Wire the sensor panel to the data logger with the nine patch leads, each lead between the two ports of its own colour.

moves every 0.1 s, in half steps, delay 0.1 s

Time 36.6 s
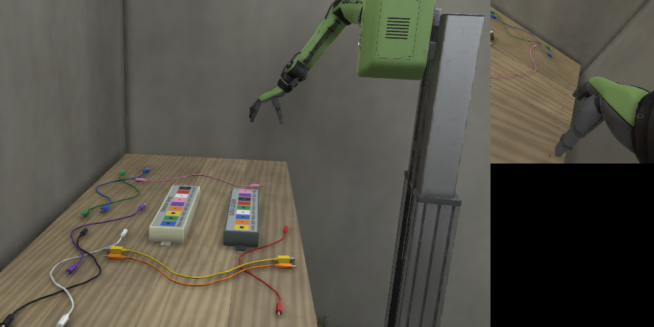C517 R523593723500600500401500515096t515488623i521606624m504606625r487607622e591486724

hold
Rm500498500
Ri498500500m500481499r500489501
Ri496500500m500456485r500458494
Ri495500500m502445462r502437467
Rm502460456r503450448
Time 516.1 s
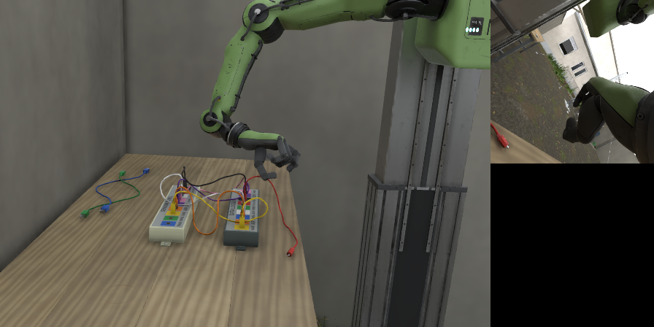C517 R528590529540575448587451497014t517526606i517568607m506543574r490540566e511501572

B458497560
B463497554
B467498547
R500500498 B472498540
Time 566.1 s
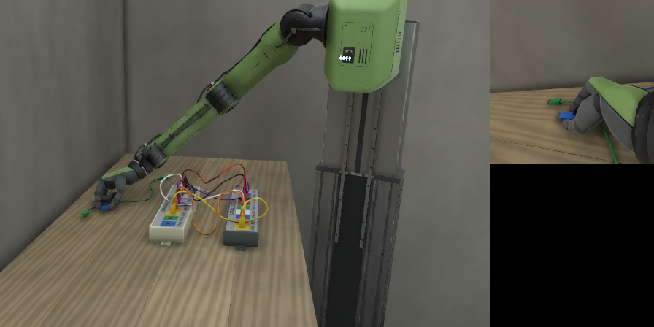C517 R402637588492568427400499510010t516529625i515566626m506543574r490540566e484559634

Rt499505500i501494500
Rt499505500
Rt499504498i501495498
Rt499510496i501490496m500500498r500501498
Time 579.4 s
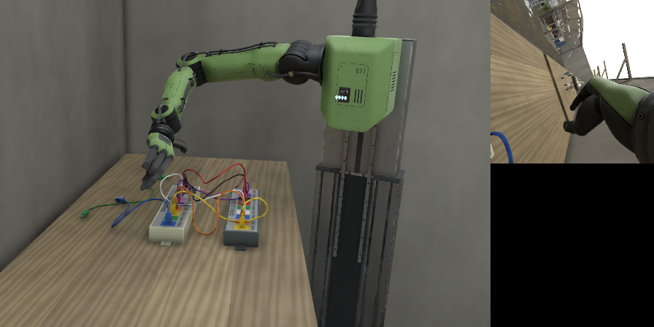C517 R447597524466575444547462421014t515527624i515568626m506543574r490540566e460539635

R498492522492472480500
R498488528492472480500
R498486536492472480500
R498484544494472480500
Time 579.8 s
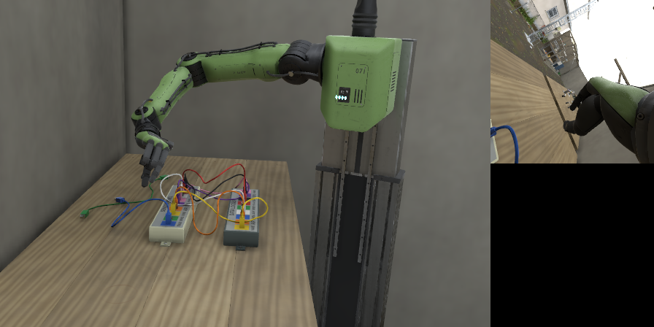C517 R447595529490574433556449435014t515527624i515568626m506543574r490540566e460539635

R500480552494472480500
R500478558496472478500
R501478564498472474500
R497480568508478466500
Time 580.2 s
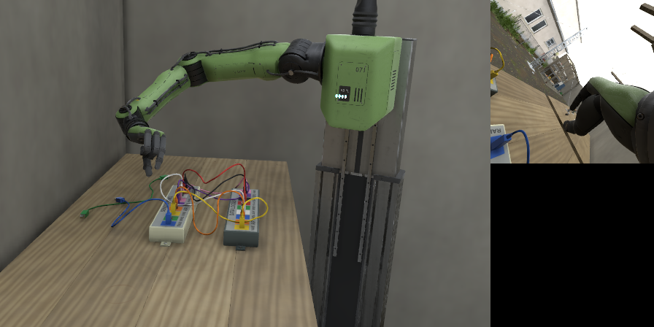C517 R447591540516571431559437449014t515527624i515568626m506543574r490540566e461539635

R493480572518484460500
R493484572528492454500
R495490570534496450500
R499490572538496450500
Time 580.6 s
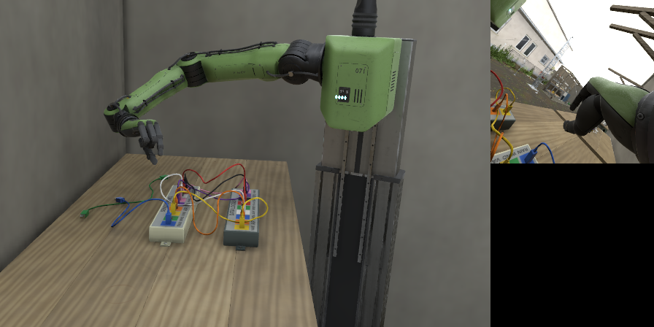C517 R446587556544570444542429444014t515527624i515568626m506543574r490540566e460539635

R497490576538494450500
R497488580540492452500
R499490582542492452500
R499492582544494454500
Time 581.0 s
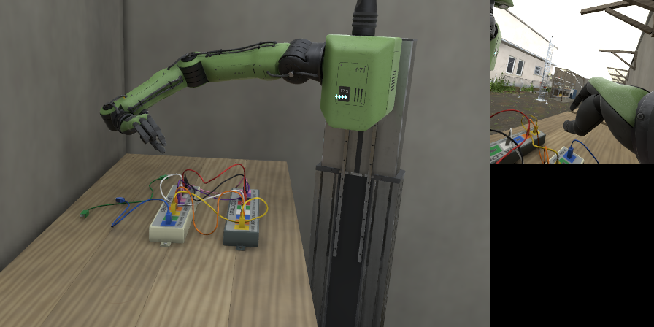C517 R447585574571561466519436426014t515527624i515568626m506543574r490540566e461539636

R499496582546498458500
R499502580548502462500
R499508576550506464500
R497514566548508470500
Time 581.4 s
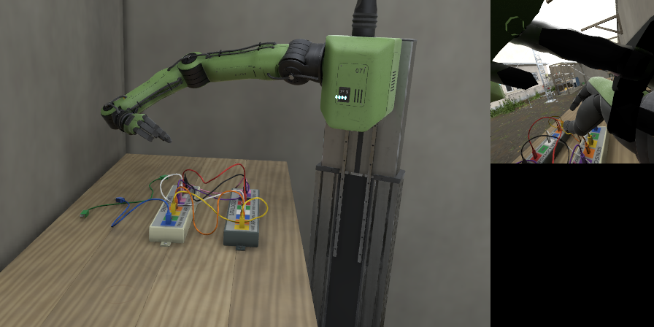C517 R447584593588544483502462408014t515527624i515568626m506543574r490540566e461540637

R496520554544510476500
R496518542536510484500
R496514530526508490500
R498508514514504494500
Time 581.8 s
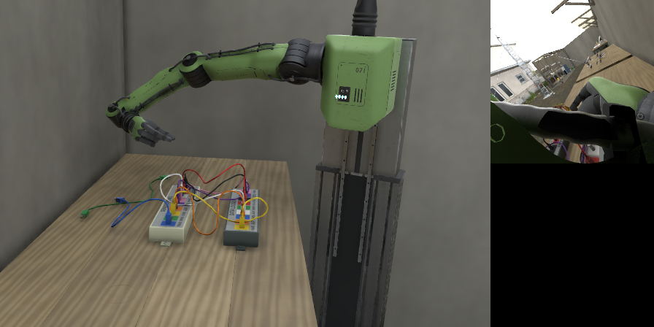C517 R446587604594533488490491401014t515527624i515568626m506543574r490540566e462539639

hold
hold
hold
R500500500 B497500500
B490500500
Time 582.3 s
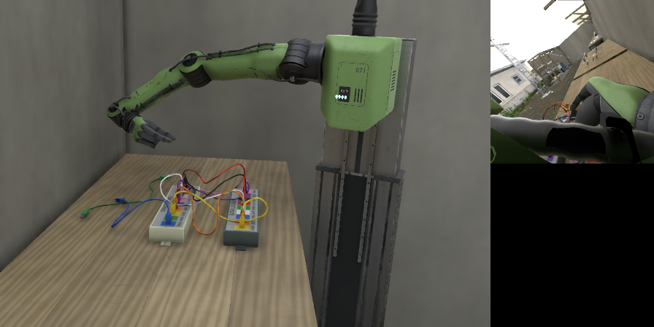C517 R446588605594532488488495401014t515527624i515568626m506543574r490540566e462539639

B479500500
B468500500
B459500500
R502498504500500500500 B450500500
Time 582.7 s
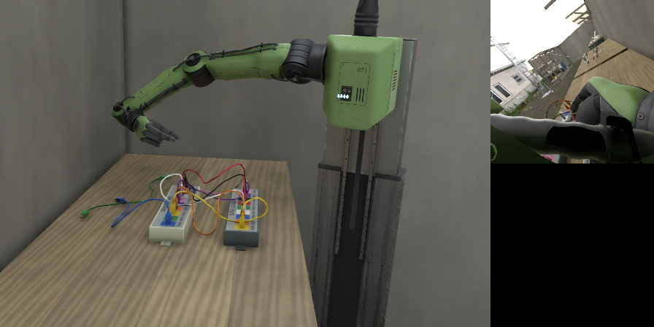C517 R449588612594532488489496401014t515527624i515568626m506543574r490540566e466539646

B443500500
B439500500
B436500499
B434500499
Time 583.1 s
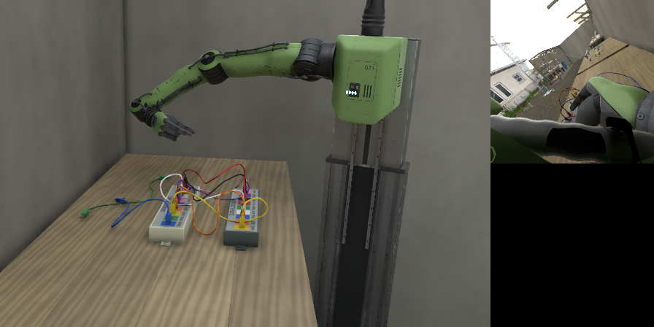C517 R459588634594532488489496401014t515527624i515568626m506543574r490540566e476539668

B434500500
R500500500 B437500500
B442500500
B448500500
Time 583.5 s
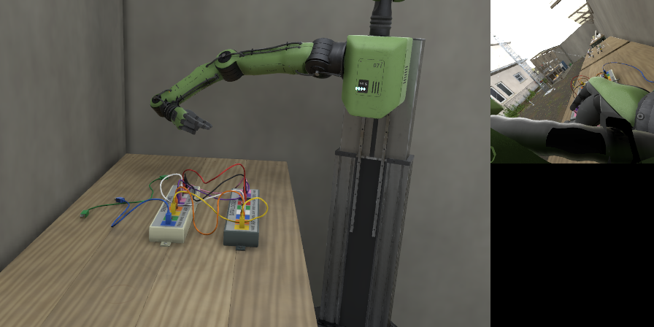C517 R471588661594532488488496401014t515527624i515568626m506543574r490540566e488539694

B455500500
B464500500
B475500500
B486500500
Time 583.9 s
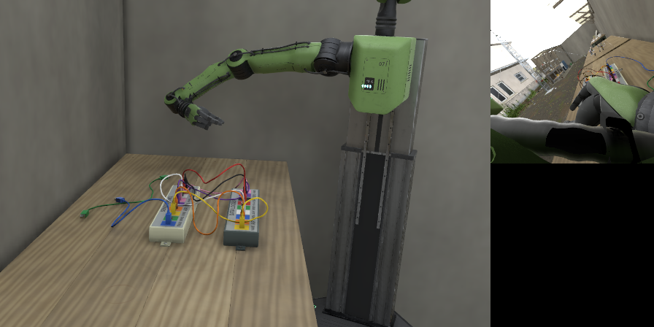C517 R480588679594532488488495401014t515527624i515568626m506543574r490540566e496539713

B497500502
B508500511
B518500525
B527501540
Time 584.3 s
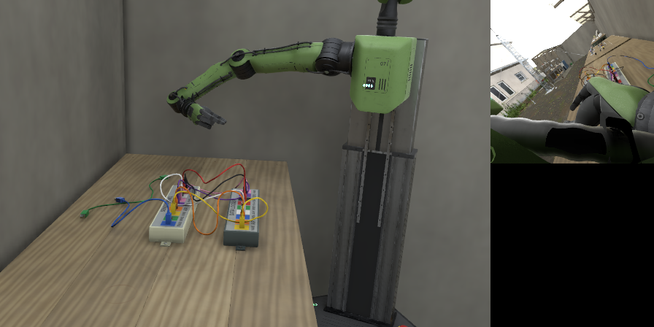C517 R481588680594532488489495401014t515527624i515567626m506543574r490540566e497539713

R500500492 B536502553
R500500492 B543503562
R500500492 B547503567
B549503570
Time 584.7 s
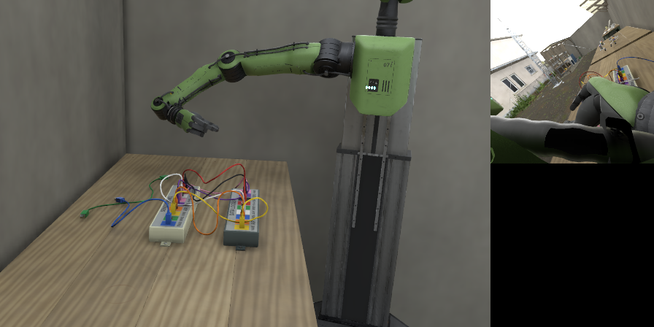C517 R476588645595532503505495400014t515527624i515567626m506543574r490540566e487539680

B549503571
B547503569
B542503561
B536502551
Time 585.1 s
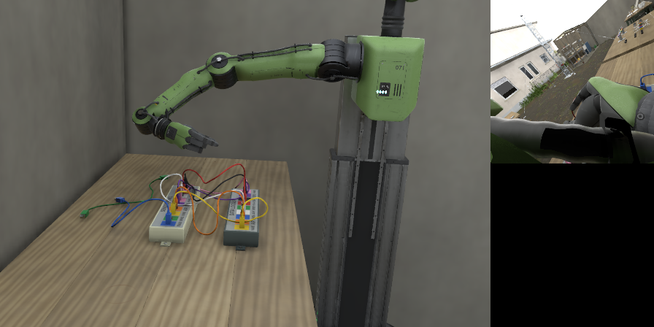C517 R480588594592532523526496404014t515527624i515567626m506543574r490540566e483539632

B528502539
B519501526
R498500508 B509501511
hold
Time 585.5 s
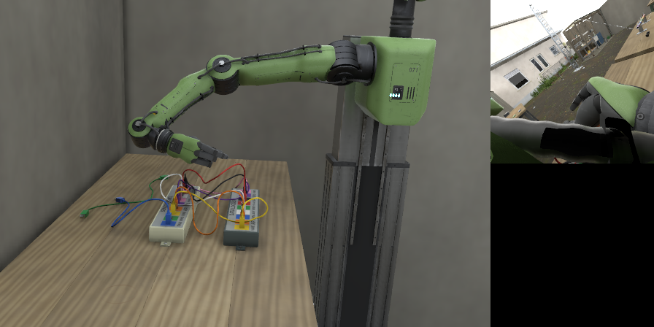C517 R488588564588532535538496408014t515527624i515567626m506543574r490540566e485539603

hold
hold
hold
hold
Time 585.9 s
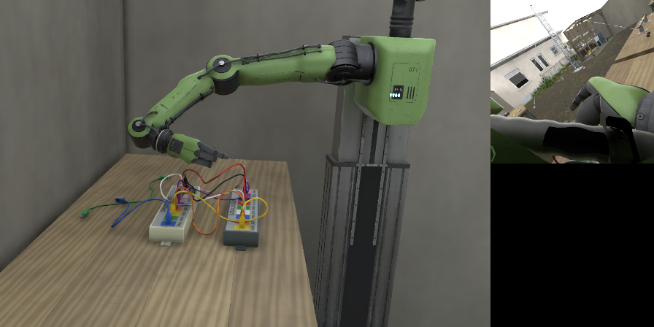C517 R487588565588532535538496408014t515527624i515567626m506543574r490540566e485539602

hold
hold
B500500500
R500492500e500492500
